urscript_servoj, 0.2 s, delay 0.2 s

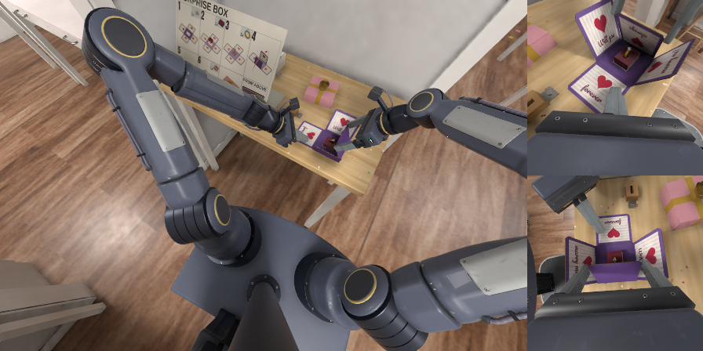R joints 14 33 31 100 -7 44 114, 480 -48 75, 7 54 -84, 99 -13 0, 97. L joints 32 36 35 122 43 11 67, 458 71 17, 35 -68 -64, -89 -46 0, 0. Torso joints 401. Base. Camera 27 26 592, 38 18 -91, 42 -91 0
servoj([0.2388, 0.5818, 0.5498, 1.7474, -0.1243, 0.7628, 1.9881]) # right
rq_move(31) # right
servoj([0.5614, 0.6256, 0.6190, 2.1214, 0.7440, 0.1891, 1.1665]) # left
rq_move(255) # left
set_torso([0.401])
set_base([0.000, 0.000, 0.0000])

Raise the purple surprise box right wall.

servoj([0.5075, 0.5551, 0.6779, 1.8002, 0.0370, 0.7650, 1.7300]) # right
rq_move(36) # right
servoj([0.5559, 0.6268, 0.6125, 2.1207, 0.7422, 0.1879, 1.1689]) # left
rq_move(254) # left
set_base([0.000, 0.000, 0.0002])
